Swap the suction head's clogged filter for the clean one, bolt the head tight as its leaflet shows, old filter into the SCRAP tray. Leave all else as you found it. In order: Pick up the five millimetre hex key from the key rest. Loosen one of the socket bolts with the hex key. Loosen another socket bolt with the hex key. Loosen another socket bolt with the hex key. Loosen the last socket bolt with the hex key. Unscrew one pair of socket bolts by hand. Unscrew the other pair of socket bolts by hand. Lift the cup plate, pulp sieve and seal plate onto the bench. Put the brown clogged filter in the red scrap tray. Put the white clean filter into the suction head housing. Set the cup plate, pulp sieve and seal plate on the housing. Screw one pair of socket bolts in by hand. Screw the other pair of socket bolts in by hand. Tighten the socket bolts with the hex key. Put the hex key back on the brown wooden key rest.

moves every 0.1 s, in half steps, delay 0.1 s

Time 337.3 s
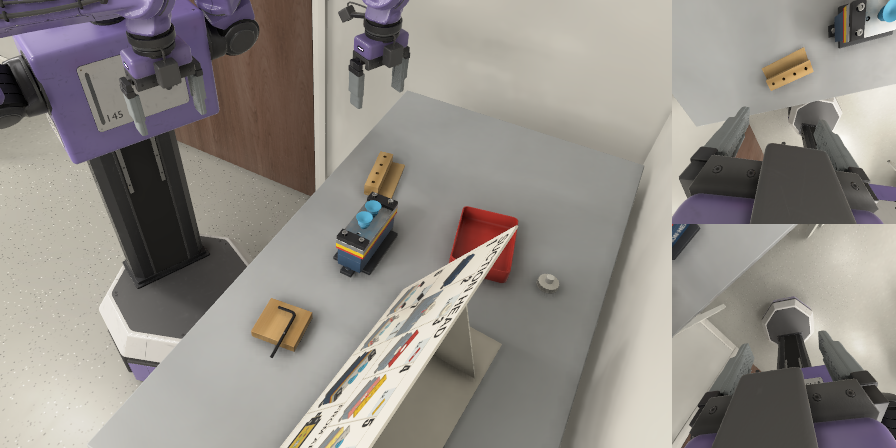C545 R432636446500600500419500442094e352588422 L522652490500600500418500442094e443576511

hold
L497502502501502502500
L488512508507508507500
L471528518518520517500e517500501
L452546533533538529500e530500502
L433558552546556542500e543500504
L424558570559574555500e555502505
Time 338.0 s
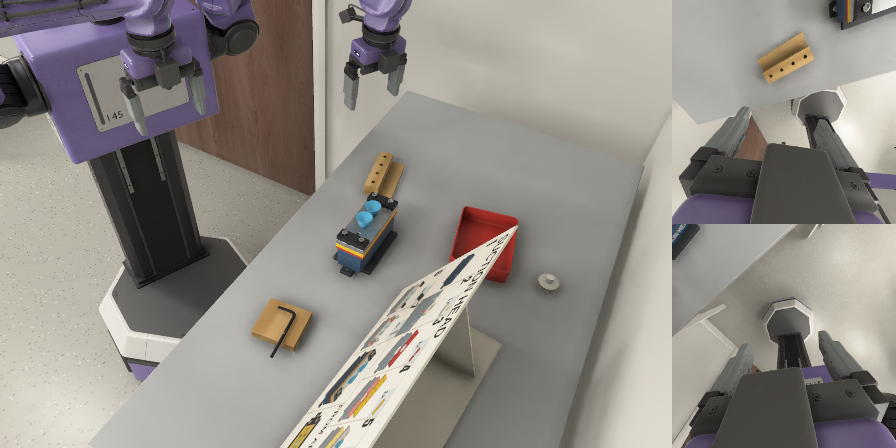C545 R432636446500600500419500442094e352588422 L518656493493599509413498450094e446576511

L423546587568590566500e568506506
L439526594577608572500e578508507
L470502590582622576500e585514510
L509480570584636577500e591518513
L549468533582642569500e598526520
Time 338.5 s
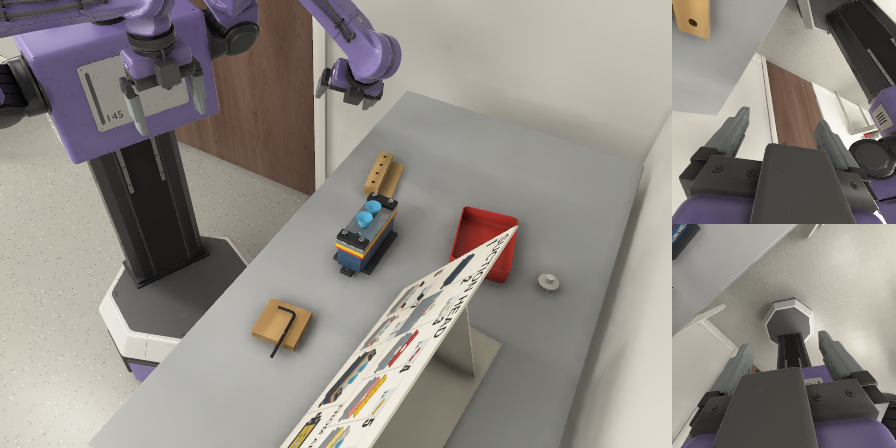C545 R432636446500600500419500442094e352588422 L505664508476578558404471498094e459577513

L571474478562638549500e606530532
L559504429518606517500e610532553
L519536400462554489500e607532579
L475554390416500475500e599536596
L447546387391460474500e589538607
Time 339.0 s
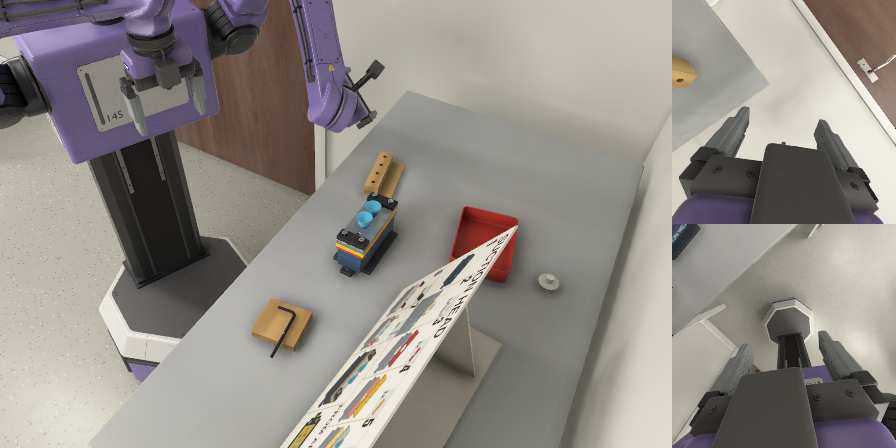C545 R432636446500600500419500442094e352588422 L514662505529546584447435554094e480582521

L437524386387440482500e579544609
L438498388392430490500e570548603
L445478395403428500500e558552596
L453462407414432507500e548552583
L463452424429438512500e538548571
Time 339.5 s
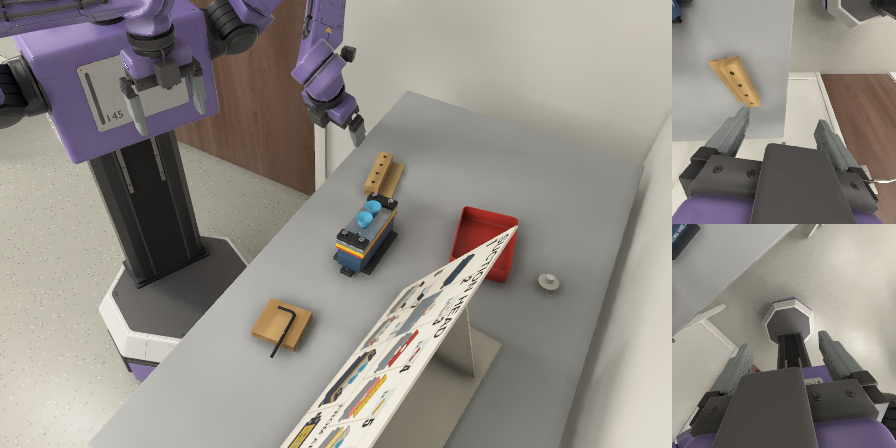C545 R432636446500600500419500442094e352588422 L502667482515591538419490557094e496591541

L473452439444448512500e529542557
L482458457458460512500e520534542
L489472471473474510500e513524527
hold
L498494494494496502500
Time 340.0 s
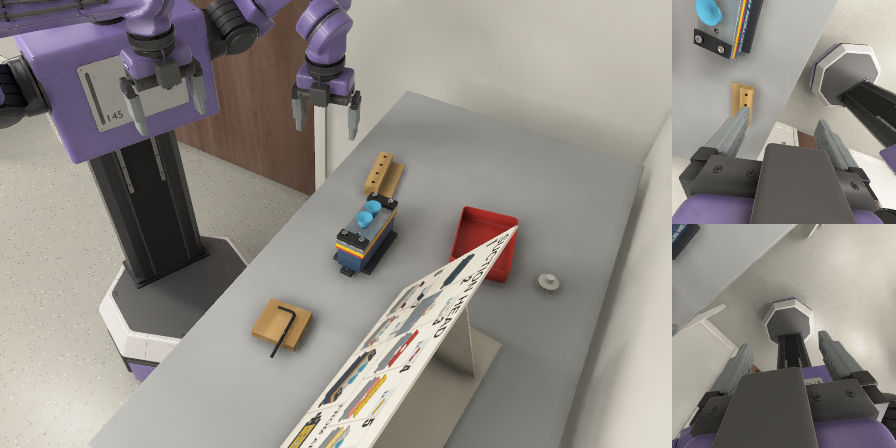C545 R432636446500600500419500442094e352588422 L497658470501600503404500527094e502599552

hold
hold
hold
B502500501
B511500506
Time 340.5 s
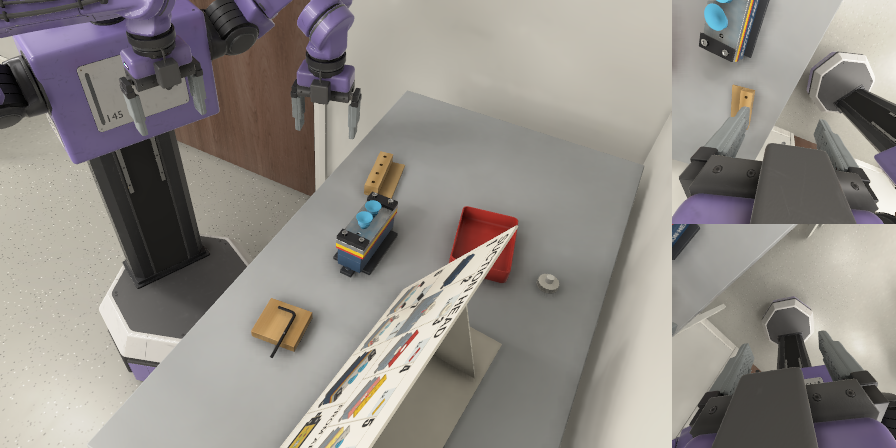C545 R432636446500600500419500442094e352588422 L497657469500600500403500525094e502600553

B524500513
B539501521
B550501527
L505504497 B559502532
B564502534
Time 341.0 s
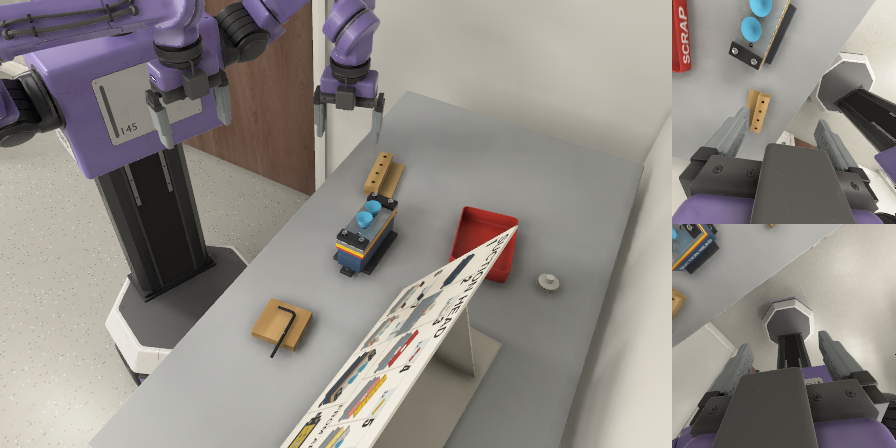C545 R447636436500600500422500437094e366588409 L510657463500600500402500519094e509600548

R501500502 B567502536
B566502535
B562502534
B555502530
R497498503 B545501523
